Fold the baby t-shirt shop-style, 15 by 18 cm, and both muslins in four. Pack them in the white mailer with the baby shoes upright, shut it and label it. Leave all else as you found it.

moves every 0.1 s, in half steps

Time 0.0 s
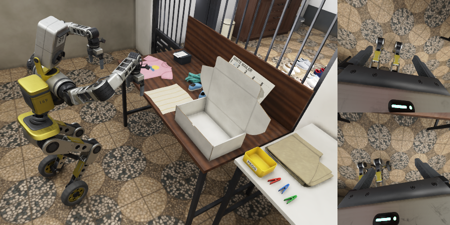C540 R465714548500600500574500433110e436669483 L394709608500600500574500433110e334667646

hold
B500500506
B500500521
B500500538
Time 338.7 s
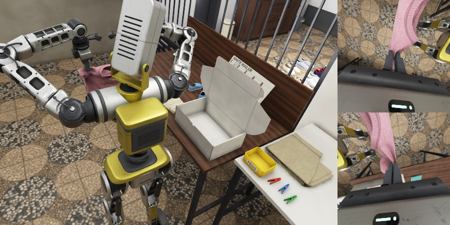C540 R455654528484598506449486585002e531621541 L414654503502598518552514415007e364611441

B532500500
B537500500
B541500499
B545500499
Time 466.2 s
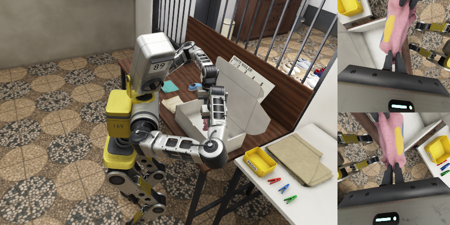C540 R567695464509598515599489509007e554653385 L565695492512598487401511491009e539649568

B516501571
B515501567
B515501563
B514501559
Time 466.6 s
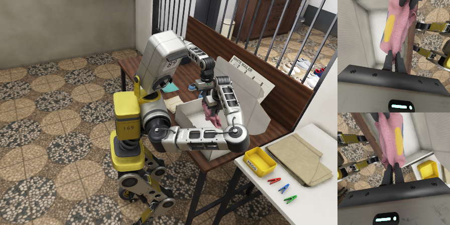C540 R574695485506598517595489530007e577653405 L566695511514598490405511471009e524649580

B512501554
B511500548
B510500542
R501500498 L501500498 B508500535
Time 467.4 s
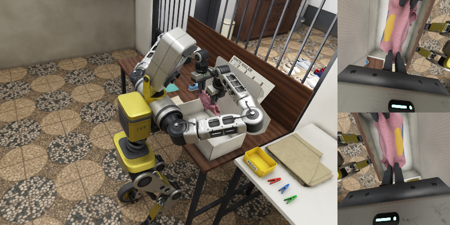C540 R575695507502598518586489550007e596653430 L562695531516598493414511451008e506649589

hold
hold
hold
hold
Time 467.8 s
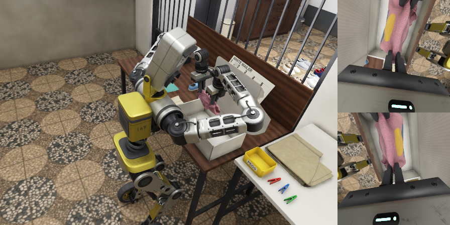C540 R576695508502598518586489551007e596653430 L562695532516598493414511450008e506649589

hold
R513522498499500502500 L513522498
R527544497 L525544498497498503500
R534554498497500503500 L531554498
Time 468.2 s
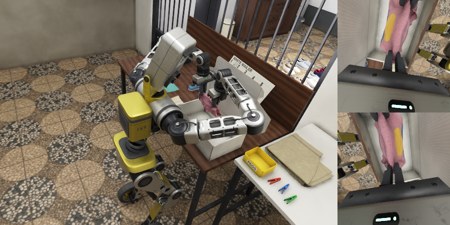C540 R578700507502599517586490551007e597656429 L564699531515599493414509449008e508652589

R531552498499498504500 L530554496497500503500
R530552496499498504500 L530552496500500503500
R530552496 L531552495500498503500
R531552498499500502500 L530552496497498503500e525520490
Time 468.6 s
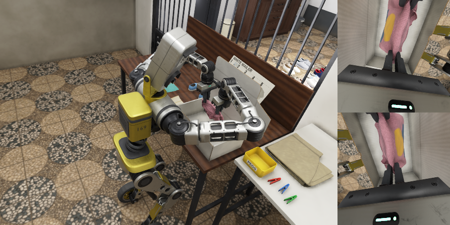C540 R586713507498599516585493551007e599663427 L572713530512599492414506449008e514657587

R530552496497500503500 L527552497
R521554500 L520554501499498502500
R513556503499500502500e503520503 L512556505
R508556507 L509556505499500502500
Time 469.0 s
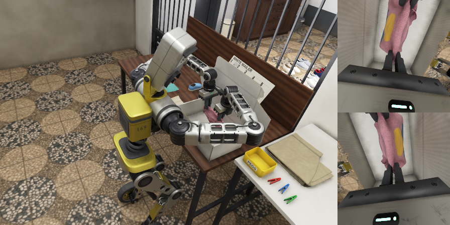C540 R590723507497599514586495551007e600669427 L576723531511599491414505448008e518663586

R508556507 L507556504
R507556504499500502500 L509556505
R507554504 L508554507
R504544501 L503544503499498502500e508518497
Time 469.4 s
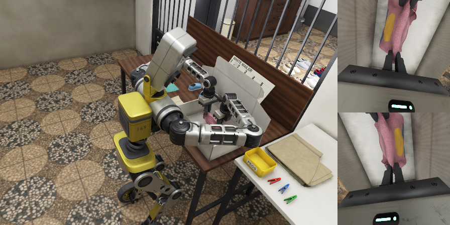C540 R592737508496599514586497551007e601675429 L577737532510599490414504449008e520670586

R498534499 L498534499e504510498
R497530497 L496530499500500500500
R497530497 L496530499
R497528497 L496528499
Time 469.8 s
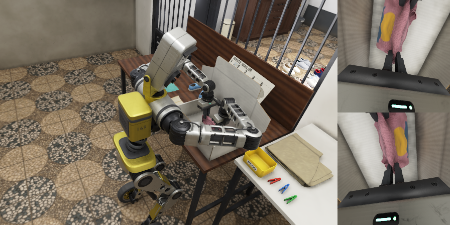C540 R591744507496599514586496551007e601679429 L577744531510599490414503449008e521673586

R496530499 L495530496
R493530496 L493530496
R490530494 L491530495
R488530492 L488530492
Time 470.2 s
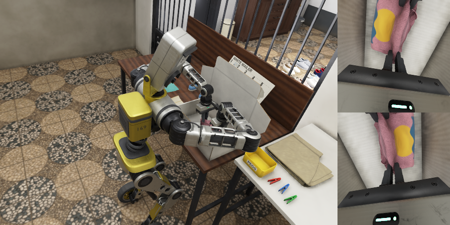C540 R590749507496599514586496551007e601682429 L575749531510599490414503449008e521676586

R488530492e500508497 L488530492
R490524494499500502500 L488524495499500502500
R491518495497500503500 L488518495499498504500
R491516495497500503500 L490516494499498504500
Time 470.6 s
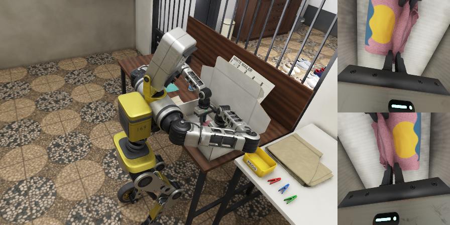C540 R587755505495599513586498551007e601684429 L573755529509599489414502448008e521679586

R491516492499500504500 L491516495498500506500
R494510495499500504500 L494512498
L496508499
hold
hold
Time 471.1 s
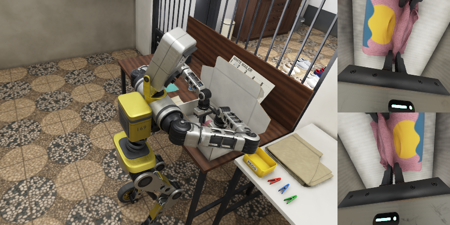C540 R586756505493599513586500551007e601685428 L572756528508599488414500449008e521680586

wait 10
R500506500498500499505 L496510502
R498510499498500499508 L496512502502500501510
R497508497499500502500 L493512499502500501507e500500500
R495504496499500502508 L490510496500500503512e500500500
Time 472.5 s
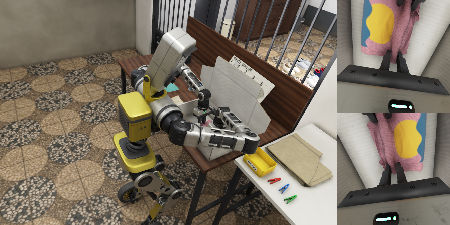C540 R586757504493599512586500551016e601685429 L571757528508599488414501449016e521681586

R494506495 L493506496e501500498
R494506495500500500508 L493506496499500502507e503496500
R492506493e500508494 L491504495e500498500
R492504493499500502507e500500497 L493504496502500501508
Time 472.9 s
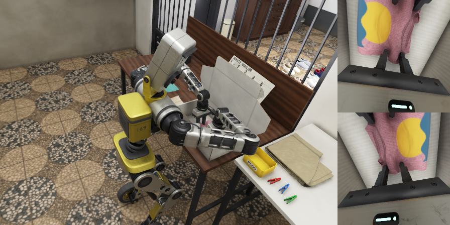C540 R584757503493599513586499551032e601686428 L570757527508599488414500449031e521680586

R491504495 L490504496
R491506495499500502508 L491504495500500500508
R491506495 L491504495499500502500
R492506493499500502508 L493506496500500503508
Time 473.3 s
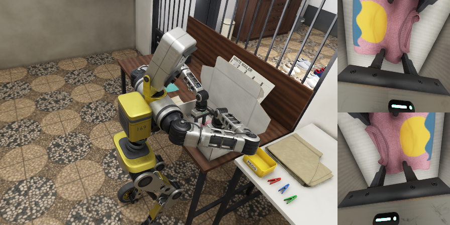C540 R583757503493599513586499551047e601685427 L568757526508599488414501449047e521680586

R491506492 L491506498
R491506495497500500507 L491504498499500502507
R491506495 L491504495499500502500
R494502495 L493502496
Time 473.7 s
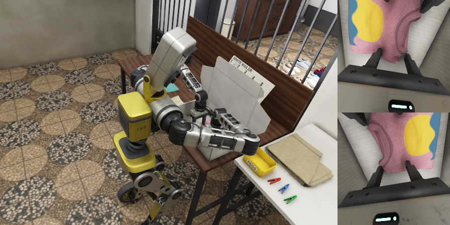C540 R581757502494599512586499551062e601685427 L567758525508599488414501448062e521680586

R494492495 L494492498
R495480496 L496478499
R498472499 L497470500
R500468500 L500468500
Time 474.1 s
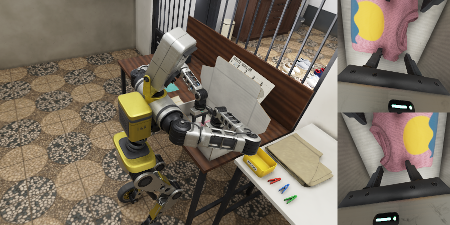C540 R580754501493599512586500551062e601683426 L566754525507599488414500448062e520678587

R500468500 L502470501
R503464500500500500507 L500466503500500500507
R508448497 L501448508
R512430492500500500510 L498430514500500500507
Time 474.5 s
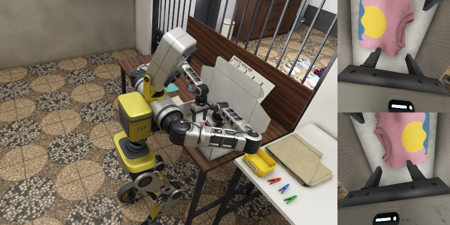C540 R581745501493599511586500551069e601679425 L566745526507599488414500448069e519674588

R513422491e497458482 L498422517e479452509
R516422490500500500507e494458482 L500420518500500500507e481454507
R516422490e495462485 L500420518
R516420490500500500507 L500422518500500500507
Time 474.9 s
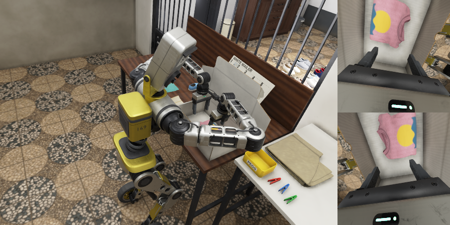C540 R585727498493599512586500551083e600671421 L566727530508599488414500449083e514664590

R515420492 L500422518
R513428491 L500428516
R508456494 L499456510
hold
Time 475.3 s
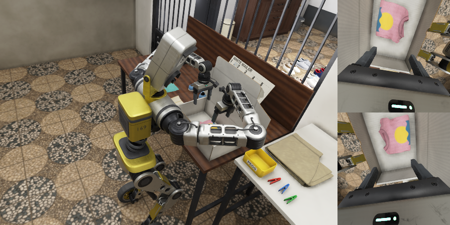C540 R587713497493599512586500552090e599665419 L565713533508599488414500449090e510659591

L502500501
hold
hold
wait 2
R502502501
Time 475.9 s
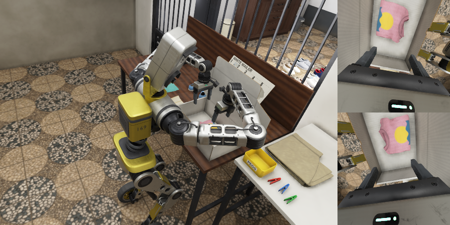C540 R587713497493599512586500551090e599665419 L566713533508599488414500449090e510659591

hold
hold
hold
R496532507502500501490 L505532494500500500490
R494566513502500501480 L510566488499500502480e517522496
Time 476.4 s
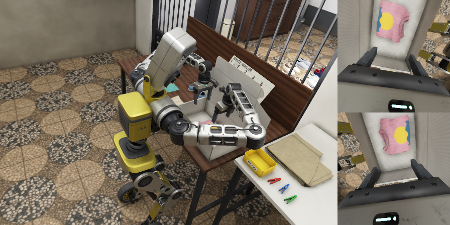C540 R587716497493599512586500551080e599667419 L566715533508599488414501449080e511660591

R494580516e507528514 L513580485
R493576518500500500490 L513576485498500499490
R491574519 L510576485
R494576519502500501490 L510576485498500499490
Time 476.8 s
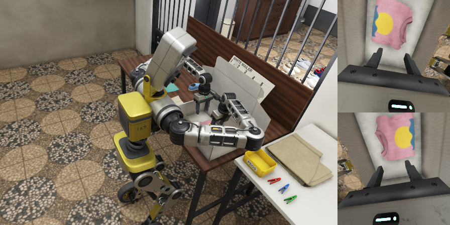C540 R586733501493599512586500552060e600674423 L569733529507599487414500449060e516667589

R493576518 L510576485
R493574515 L510572488
R495556509e501520514 L507556492
R500536503 L503536497
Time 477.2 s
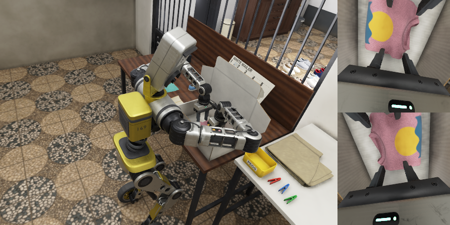C540 R584748504492599513586501552050e601681427 L571748527507599487414500449050e520676587

R502526501 L500526500
R500528500 L500526500
R500528500 L500528500
R500526500 L500528500
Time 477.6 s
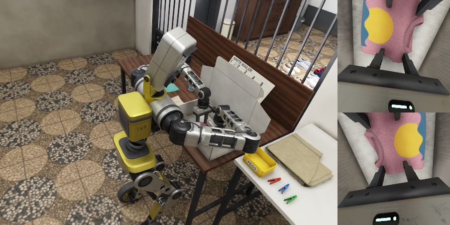C540 R584754504492599513586500552050e601684428 L571754527508599487414500449050e521679586

R500520500 L500522500
R500514500 L500514500e504498498
R500512500e500506500 L499512502e503498497
R500512497500500500505e500502497 L499512502500500500506
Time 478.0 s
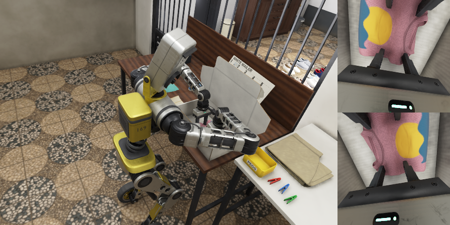C540 R584757505492599513586500552050e601686428 L571757527508599487414500449050e522680586

R497510497 L497508500
R495508496499500502506 L496506499500500500505
R497508495 L494506498500500503500
R497508495499502502505 L494506498500498503506
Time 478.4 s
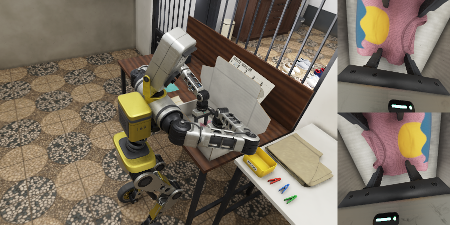C540 R584758504492599514586499552061e601685428 L570758526509599487414501449061e521680586

R494508495 L494506498
R494508495499500502506 L493506499499500502505
R492508493 L491506498
R494508495497500503505 L493506496500500503506
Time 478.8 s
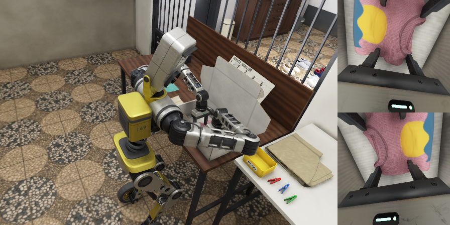C540 R583758504493599515586498551072e600686427 L569758526509599487414501449072e521680586

R492508493 L493506496
R492508493499500502506 L493506499500500503505
R492508493 L491506498
R494508495496500502505 L493506496500500503505
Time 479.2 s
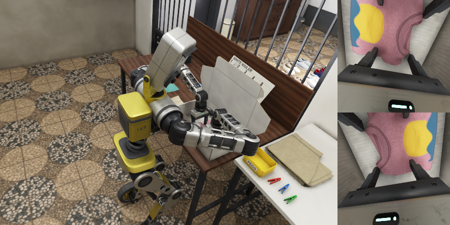C540 R582758503493599515586498552083e600686426 L568758525509599487414501449083e521680586

R492508493 L491506495
R494506495 L491506498
R494506495
hold
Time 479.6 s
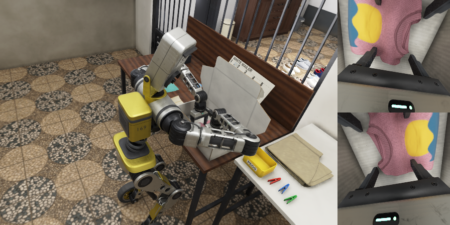C540 R581758503494599514586498552088e600686427 L567758524509599488414502449088e521680586

hold
L496502499
R497494495 L496492499
R497480495 L497480500
R497472497 L497470500
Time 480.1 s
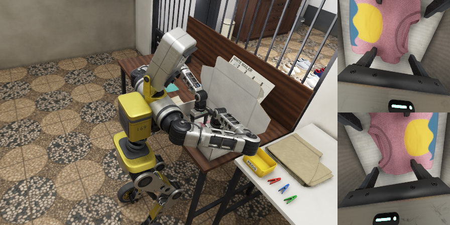C540 R580756502493599514586499552088e601685426 L567756524508599487414501449088e521679586

R500468500 L499466502
R500468500 L500468500
R501464498 L500466500
R508448494 L499448510
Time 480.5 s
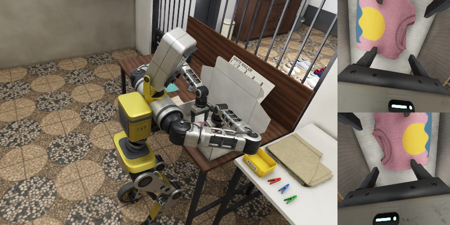C540 R580748502492599513586500551088e601681425 L567748525508599487414500449088e520676587

R513430491e500460482 L498430517e478458513
R515420489 L497420519
R515420489500500500503 L497420519500500500503
R516422487 L499422520
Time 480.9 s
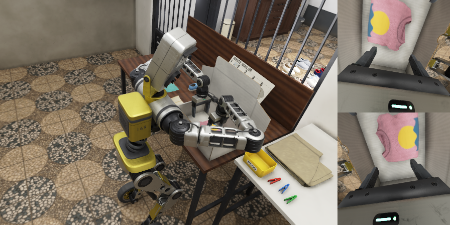C540 R583732499492599513586500552090e600673421 L566732529508599487414500449091e515667590

R518422489 L499422520
R515422489 L499422520
R515428489e494466489 L498428517e479464503
R511456494 L499456510
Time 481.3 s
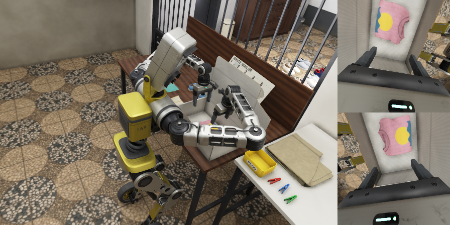C540 R587715497492599513586500551091e599666418 L566715533508599487414500449091e510660591

R503486497 L500486503
R500500500
hold
hold
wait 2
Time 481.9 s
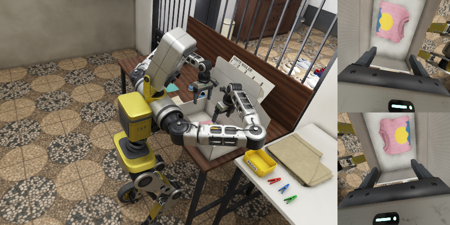C540 R587713497492599513586500551091e598665418 L566713533508599487414500449091e510659591

hold
hold
R498534509501500498491 L507534495501500498491
R497566516503500497482 L512566489501500496482
R496578517504500495500 L512578486501500496500
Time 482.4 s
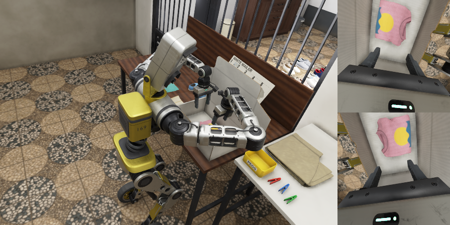C540 R587722499494599514586498551073e599668419 L567722532510599488414502449073e512662591

R494576516504500495492 L512576486502500494492
R493576518504500495500e505528515 L512576486502500494500e522526490
R494578519502500494491e506528518 L512578486504500495491
R494576516502500494500e504530520 L513576488504500495500
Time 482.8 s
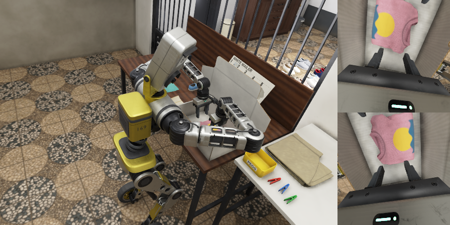C540 R585739503498599516586493551056e600675423 L570739529513599490414506449056e517668589

R495572515504500495500 L510572488502500494500
R498554509503500497500 L505554494
R499536504 L501536498
R500528500 L500528500
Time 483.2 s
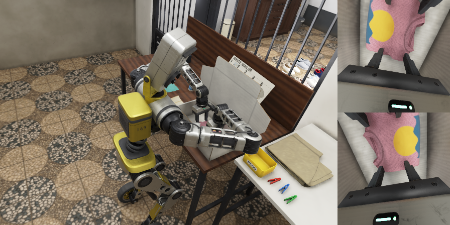C540 R585749504499598518585491551056e601681425 L571749527515598491414508449056e520675587

R500528500 L500528500
R500528500 L500528500
R500526500 L500526500
R500520500 L500518500
